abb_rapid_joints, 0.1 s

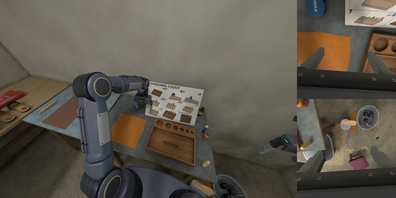R joints 34 3 1 93 -18 74 -29, 336 -472 260, 0 0 -100, 0 -100 0, 110. L joints -8 36 -3 86 -20 63 15, 520 192 156, -1 0 -100, -2 -100 0, 101. Torso joints 502. Base. Camera 52 21 723, 70 20 -69, 27 -96 0
T_ROB_R: MoveAbsJ [33.7,2.5,1.2,93.2,-17.5,74.0,-29.2], vmax, fine, tool0;
T_ROB_R: g_MoveTo 110.0;
T_ROB_L: MoveAbsJ [-8.3,35.6,-3.0,85.6,-20.4,62.9,14.6], vmax, fine, tool0;
T_ROB_L: g_MoveTo 100.9;
Set_torso [501.5];
Set_base [0.0,0.0,0.0];

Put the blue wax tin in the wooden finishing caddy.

T_ROB_L: MoveAbsJ [-3.3,40.5,-3.4,78.4,-20.4,62.7,8.4], vmax, fine, tool0;
T_ROB_L: g_MoveTo 98.9;
Set_base [-0.2,0.2,0.0];
